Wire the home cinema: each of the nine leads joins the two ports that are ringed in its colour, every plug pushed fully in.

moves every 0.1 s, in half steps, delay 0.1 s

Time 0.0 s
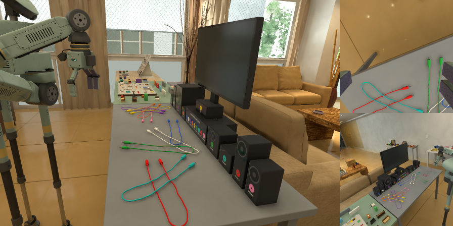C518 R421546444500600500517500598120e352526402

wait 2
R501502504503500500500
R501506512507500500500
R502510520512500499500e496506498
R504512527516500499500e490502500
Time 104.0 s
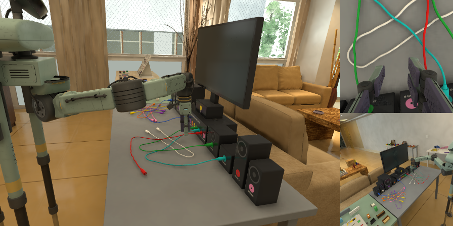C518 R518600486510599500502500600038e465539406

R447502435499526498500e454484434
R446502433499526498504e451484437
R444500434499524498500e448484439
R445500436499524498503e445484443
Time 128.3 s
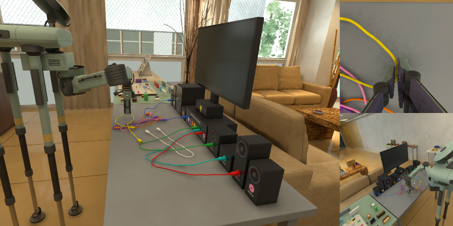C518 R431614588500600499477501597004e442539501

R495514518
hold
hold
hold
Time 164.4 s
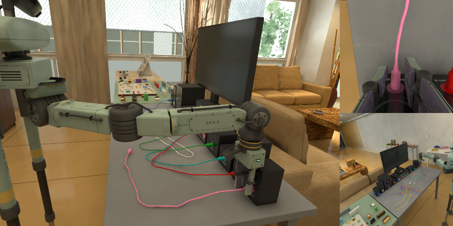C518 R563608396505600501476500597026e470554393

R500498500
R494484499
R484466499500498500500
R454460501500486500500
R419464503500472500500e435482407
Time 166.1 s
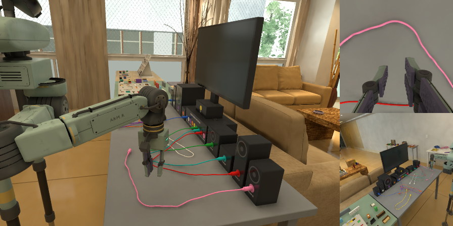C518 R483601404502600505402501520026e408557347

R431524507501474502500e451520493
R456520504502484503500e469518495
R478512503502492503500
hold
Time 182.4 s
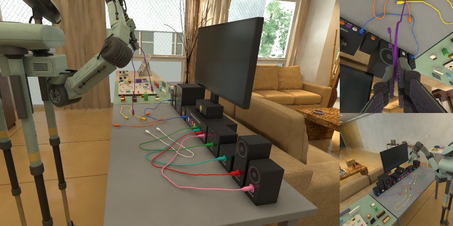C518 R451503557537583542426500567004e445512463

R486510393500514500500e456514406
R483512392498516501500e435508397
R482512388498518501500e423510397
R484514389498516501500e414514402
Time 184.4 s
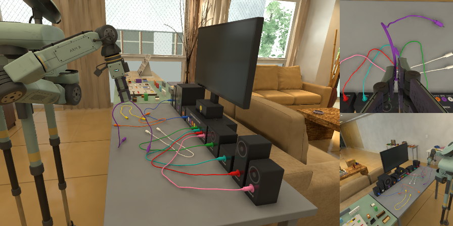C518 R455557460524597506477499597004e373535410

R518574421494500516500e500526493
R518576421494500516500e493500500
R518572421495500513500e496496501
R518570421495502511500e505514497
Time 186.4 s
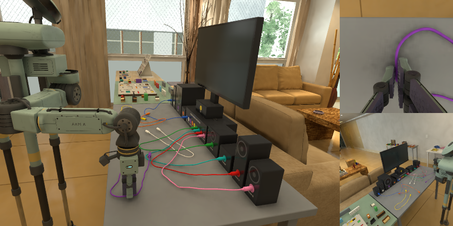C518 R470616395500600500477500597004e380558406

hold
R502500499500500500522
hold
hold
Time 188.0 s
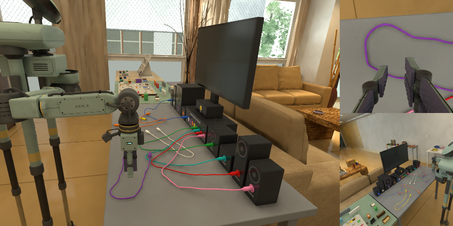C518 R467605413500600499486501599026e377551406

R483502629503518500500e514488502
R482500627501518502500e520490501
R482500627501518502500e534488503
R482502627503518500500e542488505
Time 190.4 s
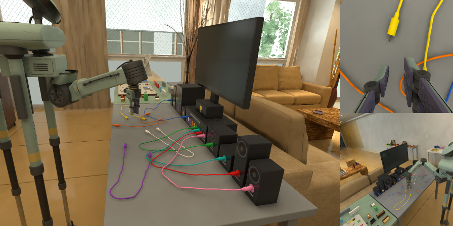C518 R444606579500600499564501577023e462532494

R493508573502516499500
R496506547502512499500
R498504526
hold
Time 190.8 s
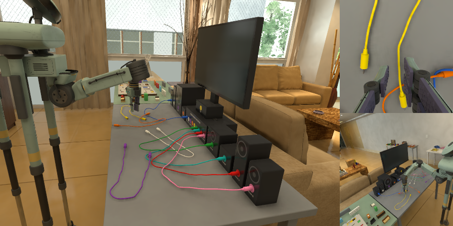C518 R442607592500600499571501570023e462533505

hold
hold
hold
hold
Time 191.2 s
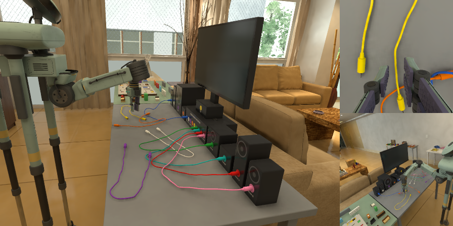C518 R442607593500600500572500570023e462533506

R499514498
R499528498
R499540498
R499542498
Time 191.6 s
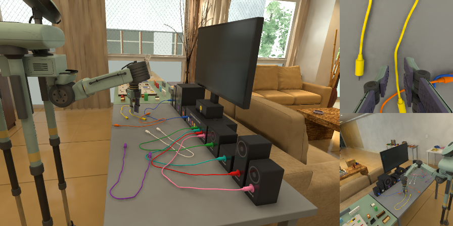C518 R442613593500600500572500570023e463536507

R499536498
R500524500
R500512500
hold
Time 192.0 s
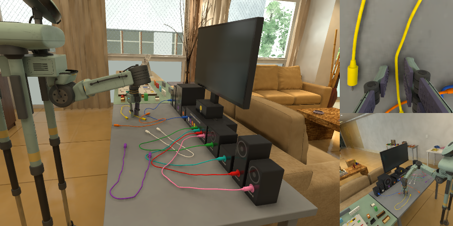C518 R442618593500600500572500570023e463539507

R500504500500500500490
R500504500500500500490
R500504500500500500490
R501504502500500500481e498494501
hold
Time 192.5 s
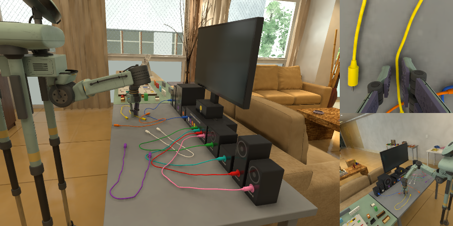C518 R441618593500600500572500570013e463539507

hold
hold
hold
hold
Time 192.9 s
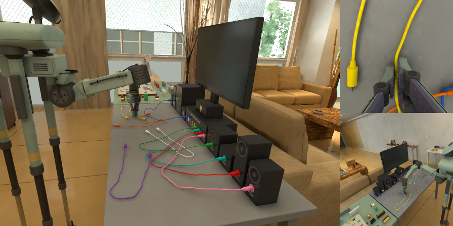C518 R442618593500600500572500570003e463538507

hold
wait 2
R500484503
R496464505500502500500
R488442511500504500500
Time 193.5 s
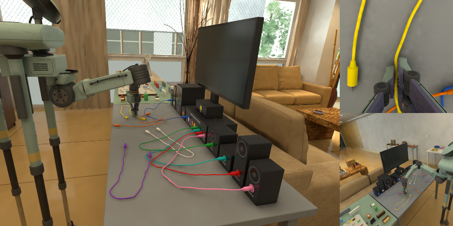C518 R441616593500600500572500570003e463536507

R481432521500508500500
R465444537500516500500e481466540
R452472550500526500500e479474561
R450498554500528500500e481490564
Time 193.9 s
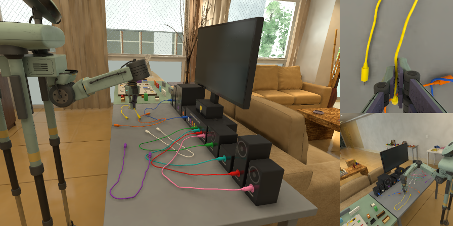C518 R436604599500600500578500562003e459530515

R456518545500522500500e469468561
R467534533500516500500e455438551
R479546522502510499500e457442543
R489550512e472470529
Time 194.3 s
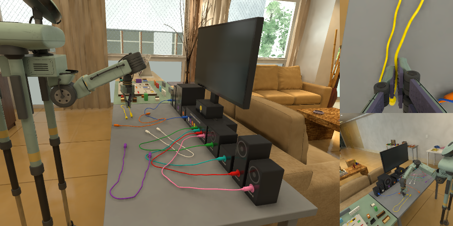C518 R428608608500600499586500551003e453523525

R496544508501502502500e483488521
R498528504e492496513
hold
hold
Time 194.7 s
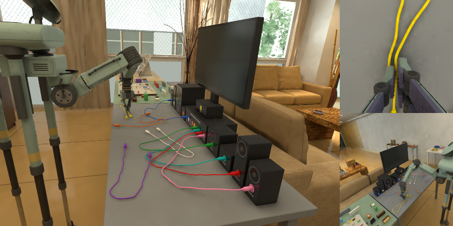C518 R426617610500600500587500548003e449519530

hold
hold
R506500505
R512500511e508518501
R516502513e513524501
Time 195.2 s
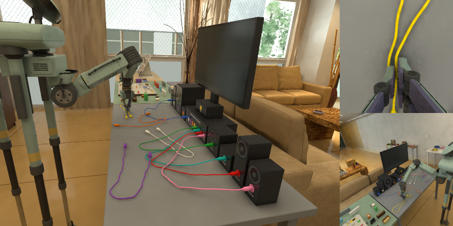C518 R427617611500600500587500549003e450521530

R515502511500500500519e513524501
R507500507e507514500
R502500503
hold
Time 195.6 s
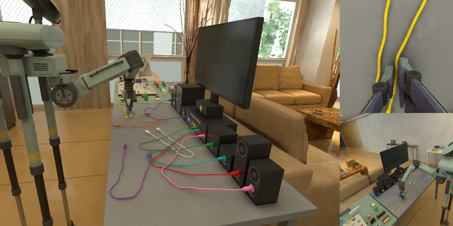C518 R429617613500600500588500548011e451525531

hold
hold
R500498500
R500484500e505504494
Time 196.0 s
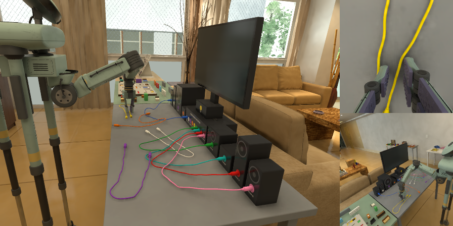C518 R429617613500600500587500548022e451524531

R502466499500496500500e512514486
R508456497500480500500e521526481
R515456497500464500500e519524482
R523468494499452498500
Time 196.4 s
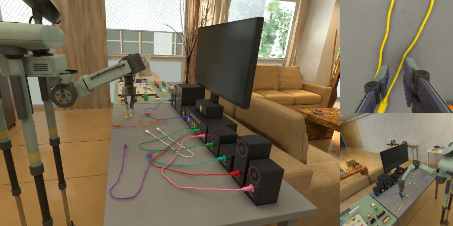C518 R431608612500600500580500561022e455528527

R524482493498444497500e515526487
R525492494499438498500e519540489
R525498494499440498503
R526498492499440498500
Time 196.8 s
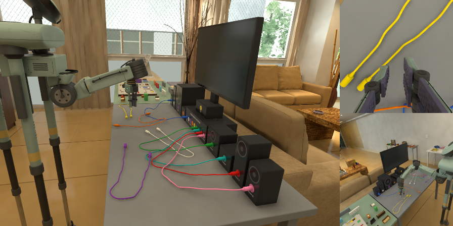C518 R437605611502600500546500589023e458534524

R524498493499440498500
R525500494499440498500
R527502493498440497500e505506487
R529500492500440497500e506504484
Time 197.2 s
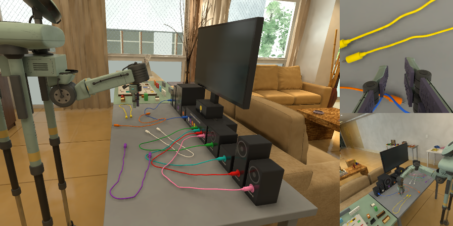C518 R442605609503600500502500600025e460538521

R529500492500440497500e507508483
R530502491500438497500e509514481
R533502491500440497500e508512480
R539502490500440500500e508514477
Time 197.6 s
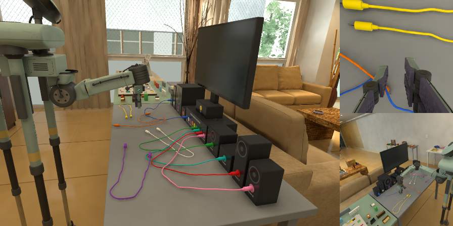C518 R449605607505600502458500591025e462540517

R542504487500440500500e508514477
R544506489500444497500
R544506489500454497500
R536506489500466500500
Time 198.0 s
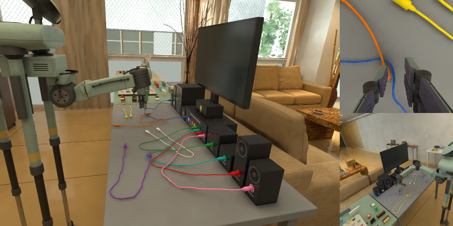C518 R458607605504600504425500566025e464543512

R529504492500478500500
R517502496
hold
R500500500500500500500
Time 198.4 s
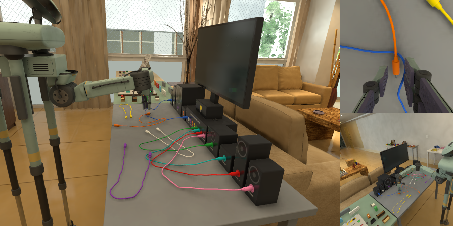C518 R462607603503600505419500559025e464545510

hold
R500502500502500499497
R499508498507498495500
R497518495513498491496
R497532495515498490500e506508467
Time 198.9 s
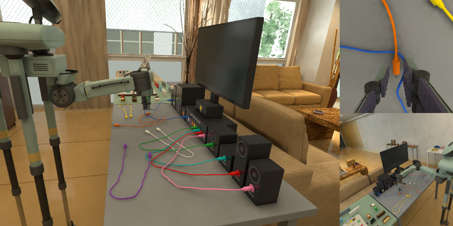C518 R462609603507599510418500558020e465546507

R498544497515498490500e505510472
R499538498508498494500e505516482
R499526498e503514493
R500514500
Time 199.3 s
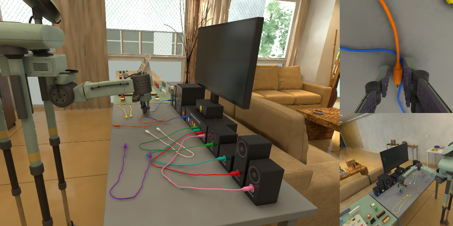C518 R462617603511598516418500557020e466548503

R500506500500500500500
R500502500500500500480
hold
R500504500
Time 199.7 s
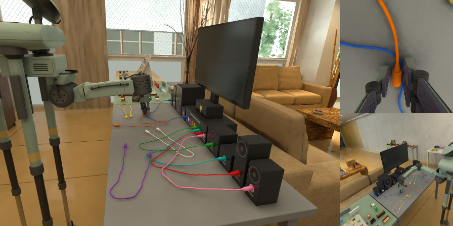C518 R462617603511598516418500557015e466549503

hold
hold
hold
hold
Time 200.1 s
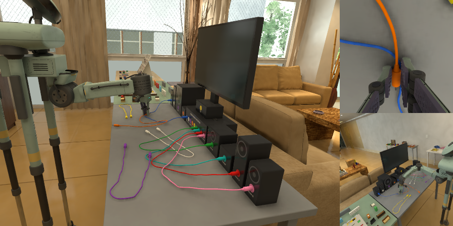C518 R462617603511598516418500557013e466549503

hold
R502486499
R502466499
R500438500
R505422497500504500500e493462497
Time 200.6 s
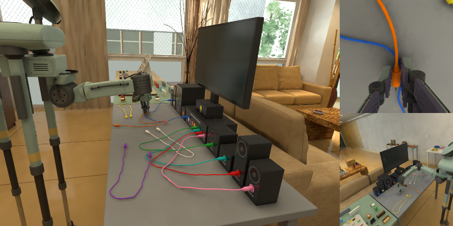C518 R462612602511598516418500557013e465546503

R536430482500518500500e492458486
R569454466500536500500e495470472
R591480456498548501500e498488470
R600500452498552501500e500498473
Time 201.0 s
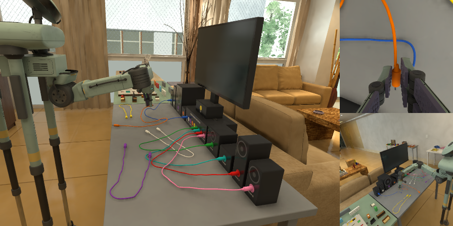C518 R470600599514598515427500568013e464540499

R605508448500554500500e500500476
R602508450500552500500e500502483
R596512460499546498500e501506494
R584520473499534498500e502512503
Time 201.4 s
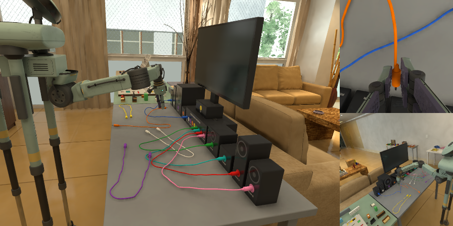C518 R495601586517598507463500593013e464540494

R566528490500520497500e505518514
R551530503e505522518
R540522509e504516519
R530512508500500500500
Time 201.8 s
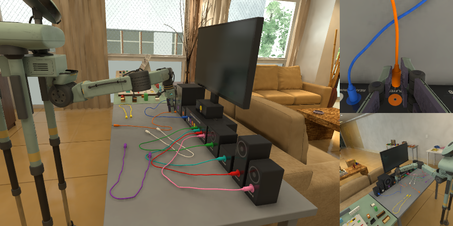C518 R508606584518598505475500597013e465544498

R515504504
hold
R500500500
hold
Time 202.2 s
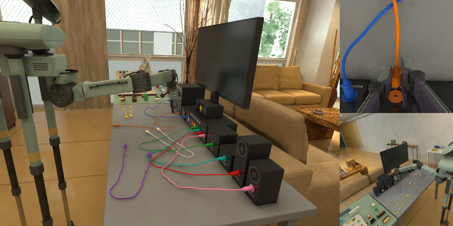C518 R511607585518598505475500597013e465545499

R501500502
R508500504
R515500504
R518500505
R516500506
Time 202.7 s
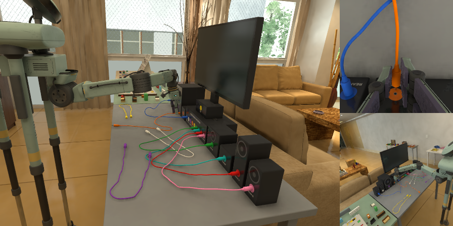C518 R514607586518598505475500597013e465546501

R518498505500500497500
R522498504
R523500506
R523500506
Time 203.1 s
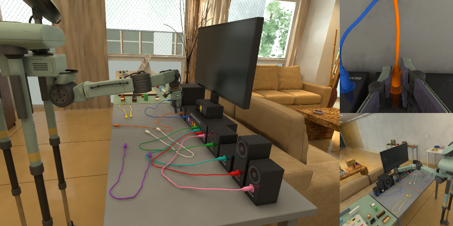C518 R517607587518598504475500597013e465547504

R519500506
hold
hold
R506500501
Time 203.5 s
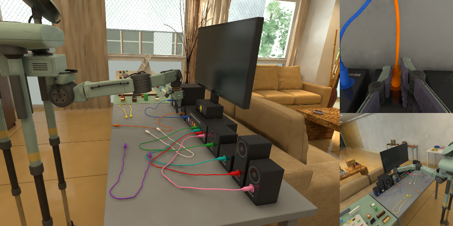C518 R518607587517598504475501597013e465548505

R500500500502500496513
hold
hold
hold
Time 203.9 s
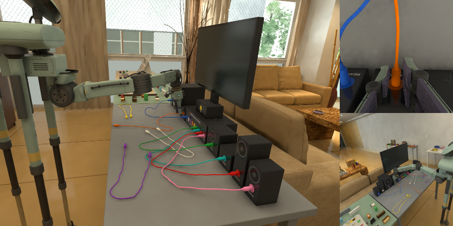C518 R519607587518598505475500597023e466547504

R499498498
R493484497e498482497
R488468494500496500500
R478460479500482500500
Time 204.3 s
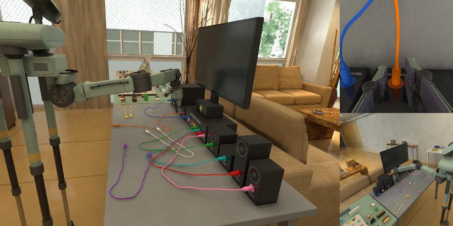C518 R518605587519598505475500597026e465546503

R465464461500464500500
R459476445500450500500
R459492441501442502500e494498411
R459502438500438503500
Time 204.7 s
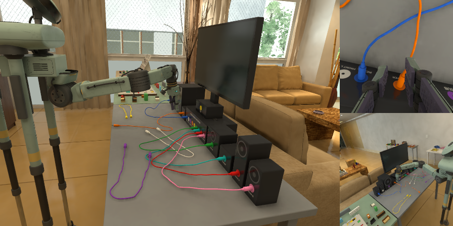C518 R509599576517598511443500582026e464542486

R458502437498438501500
R457500435498438501500
R459500438501438502500e482514425
R459502438500438503500e478514427
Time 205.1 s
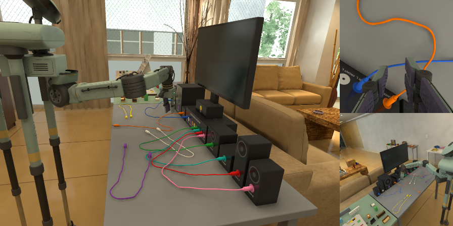C518 R501599564511598516415501553026e462544472

R458502437498438501500e477518433
R458502437498438501500e476520438
R458502437500438503500e474524438
R457500435500438503500e474520445
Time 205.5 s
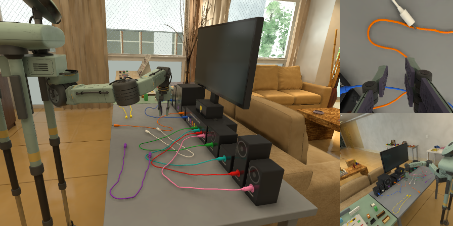C518 R492599551503598520400501510026e457548457

R457502435500438500500e471522445
R457504435500440500500e471520452
R456508433498440501500
R456512433498444501500
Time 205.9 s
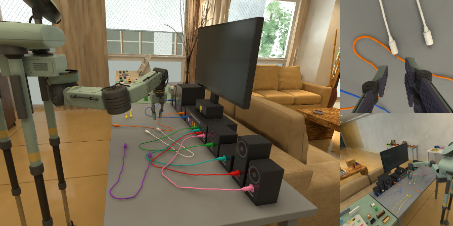C518 R483599536494598519407501464026e450553445

R458514437500452503500
R468514451500466503500
R477512467498476501500e482504481
R489506484e491496491
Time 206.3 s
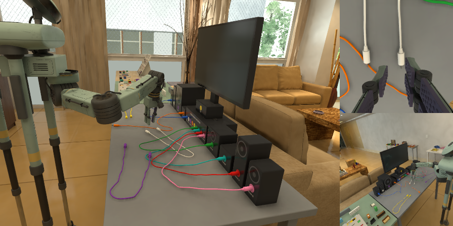C518 R474602524488598516424501435026e442558434

hold
hold
hold
R510506508496502498500
